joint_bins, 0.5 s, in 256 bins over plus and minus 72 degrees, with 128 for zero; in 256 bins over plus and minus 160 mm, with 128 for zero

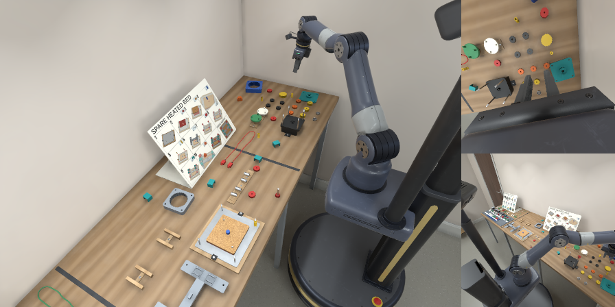R joints 46 52 38 6 85 131, 516 -430 1030, 14 1 -99, 6 -100 0, 26. Torso joints 480. Base. Camera 108 883 1753, 39 -60 -70, -87 -49 -6

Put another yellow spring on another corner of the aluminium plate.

132 160 77 128 142 151 61 128 128 128 128
